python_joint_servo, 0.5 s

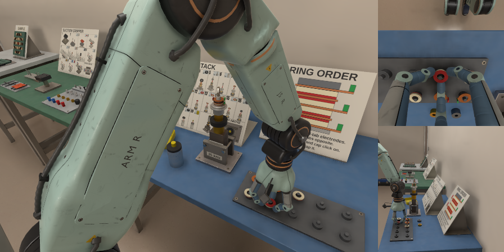R joints 23 22 117 8 32 -89, 370 -167 26, -1 0 -100, 50 87 -1, 27, tips 0 -22 146, 19 10 146, -18 10 146. Torso joints 161. Base. Camera -42 -220 559, 66 50 -57, 55 -83 -8
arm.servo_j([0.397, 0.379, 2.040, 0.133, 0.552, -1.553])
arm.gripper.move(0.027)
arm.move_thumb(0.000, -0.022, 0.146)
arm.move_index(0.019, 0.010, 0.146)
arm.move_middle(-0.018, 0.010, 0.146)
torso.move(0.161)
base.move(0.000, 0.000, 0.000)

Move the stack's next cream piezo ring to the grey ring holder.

arm.servo_j([0.397, 0.372, 2.041, 0.132, 0.557, -1.551])
arm.move_thumb(0.000, -0.024, 0.146)
arm.move_index(0.019, 0.011, 0.146)
arm.move_middle(-0.019, 0.011, 0.146)
